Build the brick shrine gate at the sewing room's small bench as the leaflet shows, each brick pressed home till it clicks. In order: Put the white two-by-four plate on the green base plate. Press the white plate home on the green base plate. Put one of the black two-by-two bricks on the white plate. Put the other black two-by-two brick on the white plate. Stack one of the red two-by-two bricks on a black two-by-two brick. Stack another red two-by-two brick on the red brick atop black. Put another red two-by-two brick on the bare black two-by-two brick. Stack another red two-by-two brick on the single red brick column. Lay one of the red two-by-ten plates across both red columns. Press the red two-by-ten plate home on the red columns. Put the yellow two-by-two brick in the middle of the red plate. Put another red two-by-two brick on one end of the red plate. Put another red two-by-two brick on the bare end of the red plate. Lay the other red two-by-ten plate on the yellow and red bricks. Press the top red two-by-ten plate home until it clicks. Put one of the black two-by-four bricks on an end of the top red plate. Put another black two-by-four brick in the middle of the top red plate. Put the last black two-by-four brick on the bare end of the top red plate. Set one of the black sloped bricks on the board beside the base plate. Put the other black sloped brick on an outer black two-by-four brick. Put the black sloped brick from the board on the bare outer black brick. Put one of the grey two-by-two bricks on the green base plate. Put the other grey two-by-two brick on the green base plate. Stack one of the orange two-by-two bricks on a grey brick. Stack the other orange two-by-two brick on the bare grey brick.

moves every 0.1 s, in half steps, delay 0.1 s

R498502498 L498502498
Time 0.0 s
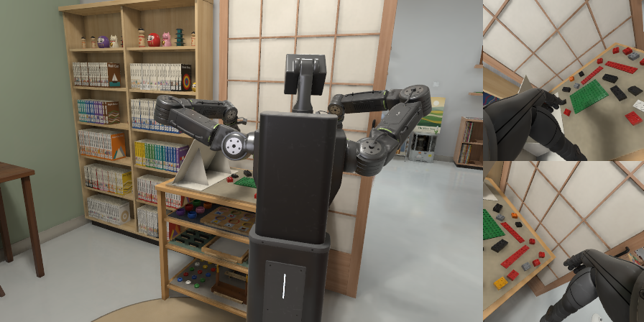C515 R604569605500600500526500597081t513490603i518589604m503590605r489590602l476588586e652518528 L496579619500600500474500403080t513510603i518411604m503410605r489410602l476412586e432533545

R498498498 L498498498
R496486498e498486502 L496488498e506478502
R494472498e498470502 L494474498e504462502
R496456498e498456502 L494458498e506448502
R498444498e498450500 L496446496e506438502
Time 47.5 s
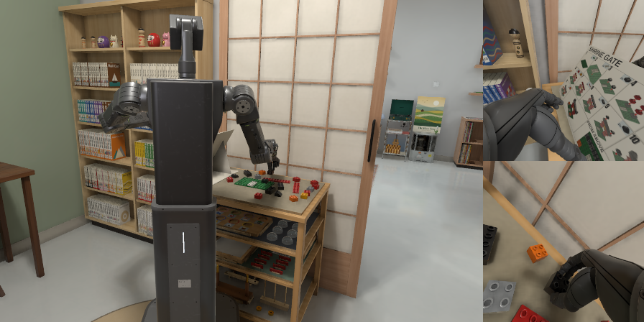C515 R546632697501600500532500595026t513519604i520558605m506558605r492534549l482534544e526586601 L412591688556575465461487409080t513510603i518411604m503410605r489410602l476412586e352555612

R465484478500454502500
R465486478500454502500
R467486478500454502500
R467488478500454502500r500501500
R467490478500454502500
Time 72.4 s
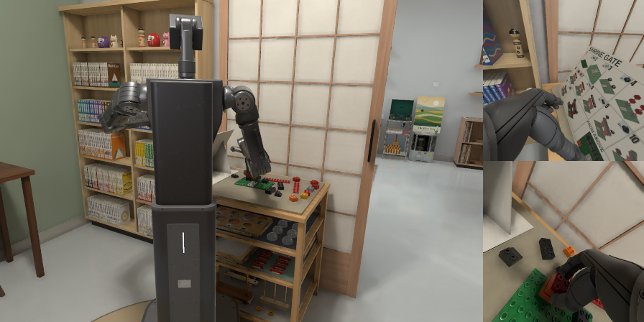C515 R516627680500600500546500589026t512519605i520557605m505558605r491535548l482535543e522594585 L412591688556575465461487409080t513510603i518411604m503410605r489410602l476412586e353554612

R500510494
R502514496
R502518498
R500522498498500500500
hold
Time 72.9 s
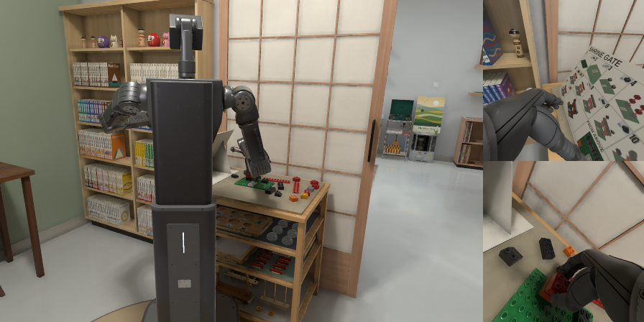C515 R516627679500600501546499589026t512519604i520557605m505558605r491535548l482535543e522594585 L412591688556575465461487409080t513510603i518411604m503410605r489410602l476412586e353554612

R500514498
R500506498
R500500498
R500500498
R500500498
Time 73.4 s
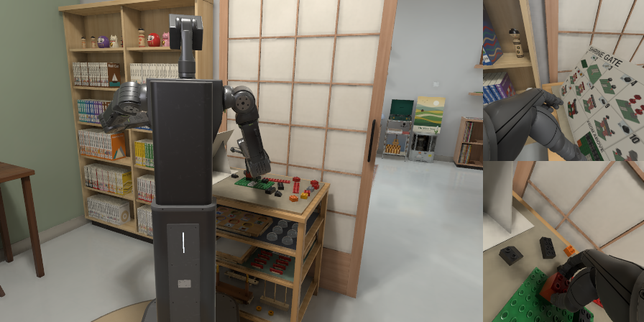C515 R516627679500600500546500589026t512519604i520557605m505558605r491535548l482535543e522594585 L412592688556575465461487409080t513510603i518411604m503410605r489410602l476412586e353554612

hold
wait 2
Rt504523493m500490497r500501499 Li501500500r500507501l500501501
Lm501500500r500532497l501517506
Li502500500m502500500r501553476l505543499
Lr502545460l506552476
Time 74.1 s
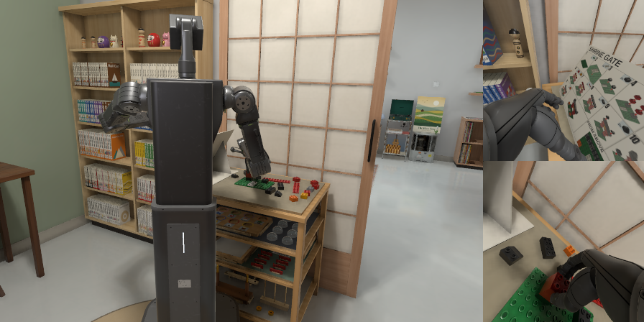C515 R516627679500600500546500589026t512519604i520557605m505558605r491536547l482535543e522594585 L412591688556575465461487409080t513510603i519411604m504411605r490445597l478434592e353554612

Lr501521460l504534460
hold
Lr500500494l500499485
Lr500500498l500499496
Rt501512497i499494498m500495498 L500494498t500495501i500508501m500506500r500500498l500500498
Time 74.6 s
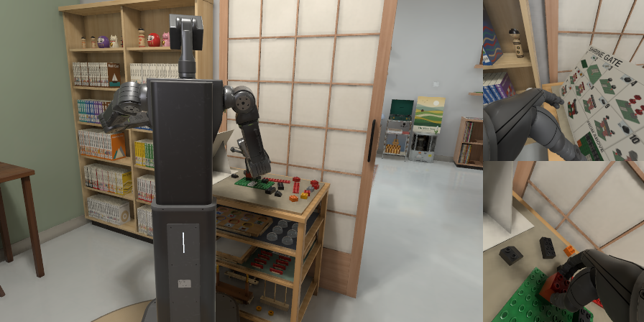C515 R516627679500600500546500589026t512519604i520557605m505558605r491536547l482535543e522594585 L412591688556575465461487409080t513511603i520411604m505411605r491467558l482467551e353554612

Rt500501500i500499500m500499500 L500480496502500502500t500489501i500514501m500511500
Rt500499500i500501500m500501500e523492510 L500476496t500489501i500513500m500512500
Rt500499500i500502500m500502500e559476516 Lt500488500i500511500m500512500
R500500498t500498500i500502500m500502500e587460526 Lt500488500i500506500m500512500
Ri500502500m500502500e594446532 Lt500490500i500505500m500507500
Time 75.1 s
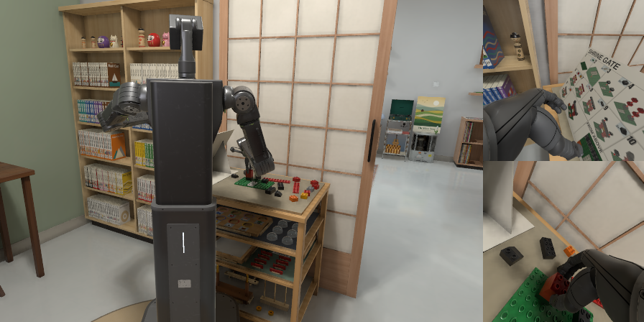C515 R515627679500600500546500589031t512516605i520560605m505560605r491536547l482535543e530591587 L412588688555576466461487409053t513494605i520429605m505428605r491466556l482468550e351553612

R502502498m500501500e590438538 Lt500495500i500505500m500505500
Ri500502500r500500501l500500501e584432541 L500500498t500499500i500501500m500501500
Rt501501500i500501500l501498502e573428545 Lt500494500i500503500m500504500r500500499l501500499
Rr500497503l501498503e563426546 Lt500499500i500501500m500502500l501500500
Rr500498503e553426545 Lt500495499i500504499m500503499
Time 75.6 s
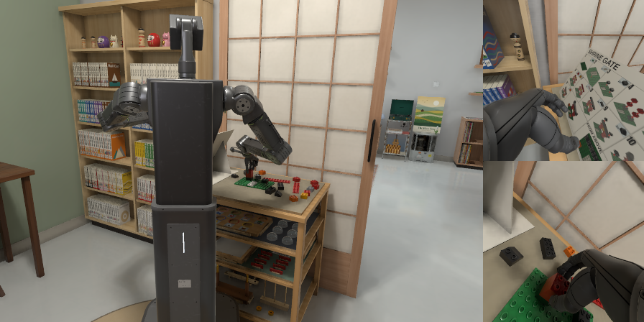C515 R515627680501600500546499589033t513516605i520562606m505561605r491535549l482533545e547577595 L412588688555576466461487409040t513486605i520434605m505434605r491467555l482467550e351553612

Rt500501500r500498503l500500503e545426547 Lt500501500i501500500m500499500
R502496496t500496500i500504500m500505500r500500502l500500503e535432540 L500488494504500504500i500499500m500499500
R504486496r500500502e526446528 L499458484509500515500
R506466492500498500500t500497500r500500502e527456512 L500436474516502525500
R513442483500494500500l500500502e534456498 L500430464522502533500
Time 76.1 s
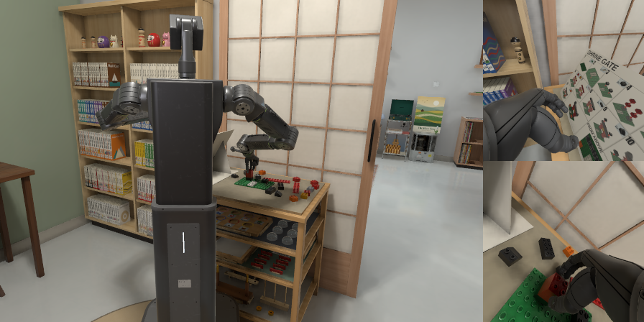C515 R516625679500600500546500589041t513513605i520565606m505566605r492534553l482533548e555565602 L412583686549582469462488408040t513487605i520434605m505434605r491467555l482468550e348549611

R526422470500490500500r500500502 L500436462526504538500
R541410457500486500500 L501444460526504538500
R554410443498480500500 L500452462526504538500
R562416434498476500500r500500501 L500458462526504538500
R569426424498474500500 L500464462526502538500
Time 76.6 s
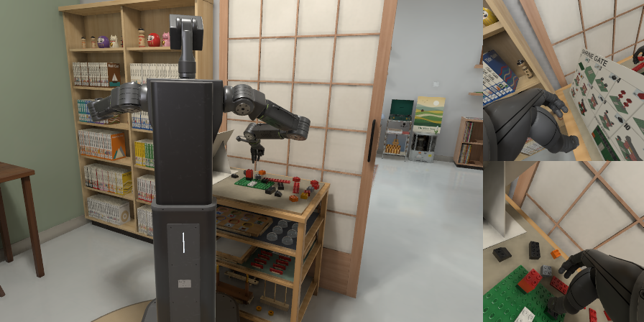C515 R525607670501600500536500593041t513512605i520566606m505566605r492534555l482533550e568550593 L411571679522596486462495408041t513487605i520434605m505434605r491467555l482468550e342540608

R573436419500472502500 L500472464524502536500
R575448419500470502500 L500480468520502531500
R571460422500472500500 L502490476515502523500
R560476434498476500500 L501498486509502515500
R543494451498482500500
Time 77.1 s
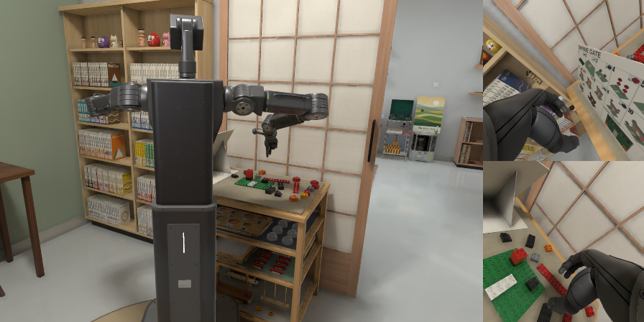C515 R541596653500600500516500599041t513512605i520566606m505566605r492533555l482533550e578524573 L411566673501600500461500408041t513487605i520434605m505434605r491467555l482468550e341537608

R526504470
L498502498
R504504494500498500500
hold
hold
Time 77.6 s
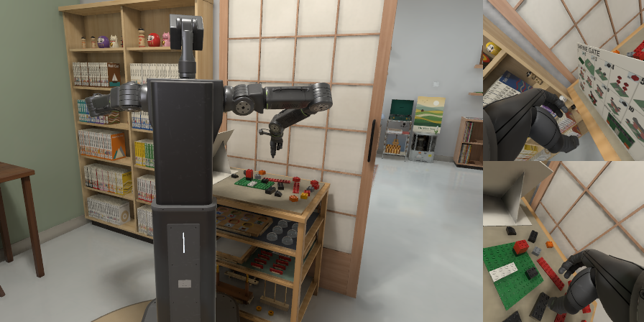C515 R545596650500600500511500599041t513512605i520566606m505566605r492533555l482533550e579519570 L411567673500600500461500408041t513487605i520434605m505434605r491467555l482468550e341537608

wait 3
R496502498 L498504498
hold
R496502498
hold
hold
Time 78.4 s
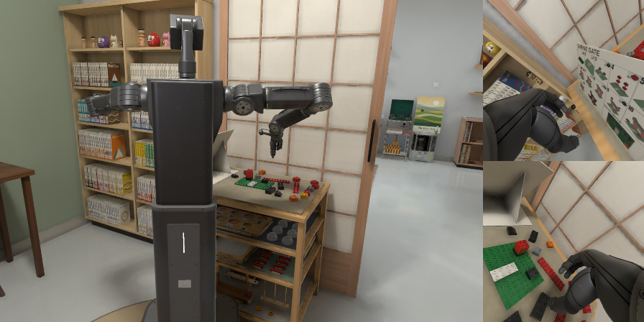C515 R544596650500600500511500599041t513512605i520566606m505566605r492533555l482533550e579519570 L411567673500600500461500408041t513487605i520434605m505434605r491467555l482468550e341537608

L498502498
hold
B498497493
B495490481
B491483466
B488476453
B485471442
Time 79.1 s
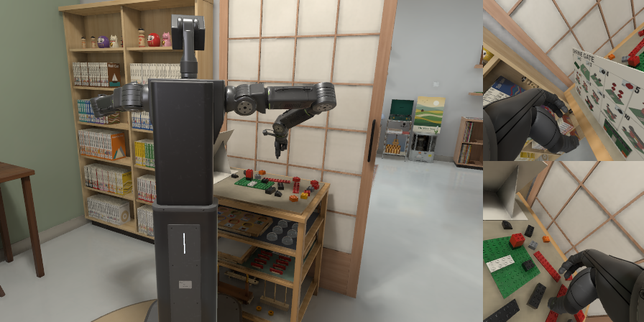C515 R556596641500600499518500598041t513512605i520566606m505566605r492534555l482533550e588519555 L425567673500600500454500411041t513487605i520434605m505434605r491467555l482468550e354537615

B482467435
B481466430
B480465428
B481466430
B483468436
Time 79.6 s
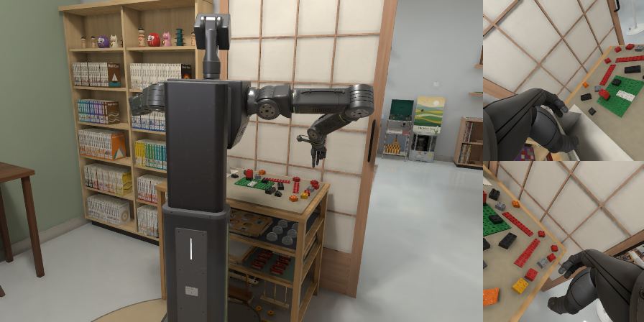C515 R597596600500600500543500590041t513512605i520566606m505566605r492534555l482533550e604519508 L478567665500600500433500426041t513487605i520434605m505434605r491467555l482468550e395537627

B485473444
B488478454
B491484467
B495491482
B499496492
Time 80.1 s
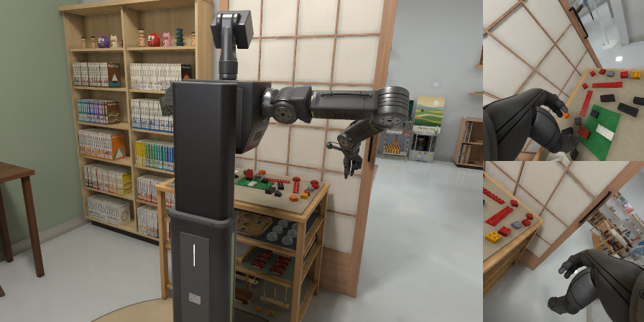C515 R617596566500600500558500581041t513512605i520566606m505566605r492534555l482533550e608519480 L512567651500600500421500439041t513487605i520434605m505434605r491467555l482468550e419537629

B504494488
B507487474
B509480460
B511473448
B514468438
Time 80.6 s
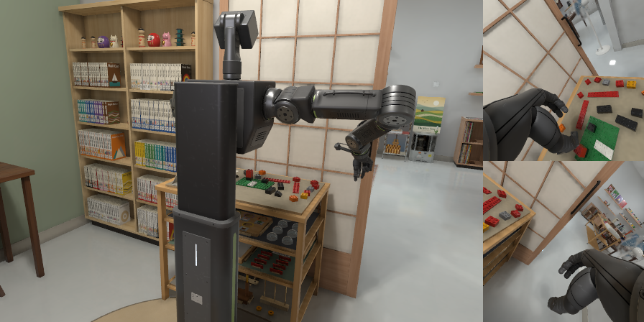C515 R628596554500600499566500575041t513512605i520566606m505566605r492534555l482533550e612519465 L531567649500600500415500447041t513487605i520434605m505434605r491467555l482468550e442537636

L500500494 B515465431
B515464428
B515464429
B515465432
B513468437
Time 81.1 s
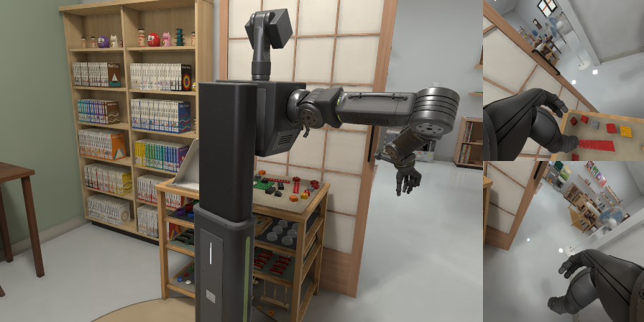C515 R653596512500600500583500555041t513512605i520566606m505566605r492533555l482533550e614519430 L585567628500600500404500471041t513487605i520434605m505434605r491467555l482468550e495537640

B511473445
B510479457
B507485471
B503492485
hold
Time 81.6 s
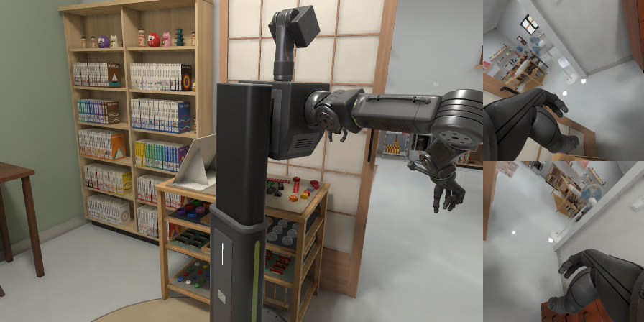C515 R663597482500600500591500541041t513512605i520566606m505566605r492534555l482533550e611519412 L615567608500600500401500487041t513487605i520434605m505434605r491467555l482468550e523537636

hold
hold
hold
hold
hold
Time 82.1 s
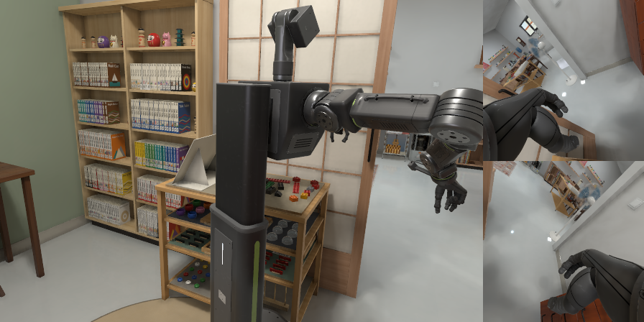C515 R663596482500600500591500541041t513512605i520566606m505566605r492534555l482533550e611519412 L615567609500600500401500487041t513487605i520434605m505434605r491467555l482468550e523537636

hold
hold
hold
hold
L496502500
